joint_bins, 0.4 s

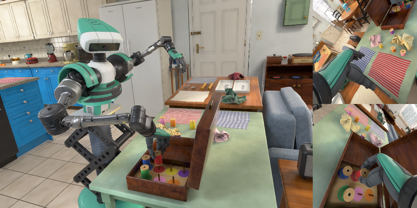R joints 59 67 -46 84 109 -79 -67, 510 -348 104, 0 0 -100, 25 97 0, 24, tips 15 25 124, 24 62 125, 6 64 125, -10 43 56, -22 42 51. L joints 97 98 -62 121 110 -75 -9, 399 336 304, 0 0 -100, -82 57 0, 96, tips 15 12 123, 21 -106 124, 4 -106 125, -13 -107 122, -28 -104 102. Torso joints 217. Base. Camera 815 -1042 564, -37 87 -32, 93 36 -9

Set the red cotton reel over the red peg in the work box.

125 126 127 126 127 131 125 23 128 128 128 128 128 128 128 128 128 128 128 128 128 128 128 128 128 128 128 128 128 128 255 128 128 128 128 128 128 128 128 128 128 128 128 128 128 128 128 128 128 128
